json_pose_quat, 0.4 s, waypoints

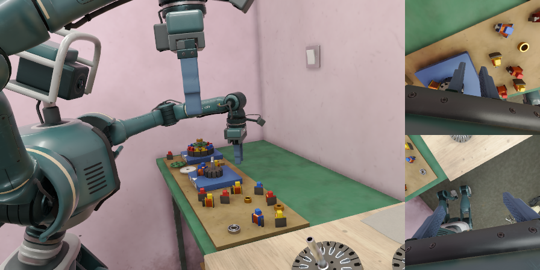R 385 -298 411, 0 0 -100, 0 -100 0, 110. L 522 286 115, -1 0 -100, -35 -94 0, 27. Base. Camera 389 -768 465, 1 97 -23, 99 -3 -10
{"right": {"position": [0.385, -0.298, 0.411], "rotation": [0.000, 1.000, 0.000, 0.000], "gripper": 0.110}, "left": {"position": [0.522, 0.286, 0.115], "rotation": [0.001, -0.984, 0.176, 0.004], "gripper": 0.027}, "base": [0.000, 0.000, 0.000]}

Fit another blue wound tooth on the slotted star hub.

{"right": {"position": [0.385, -0.298, 0.410]}, "left": {"position": [0.567, 0.215, 0.089], "rotation": [0.000, -0.981, 0.194, 0.001]}}
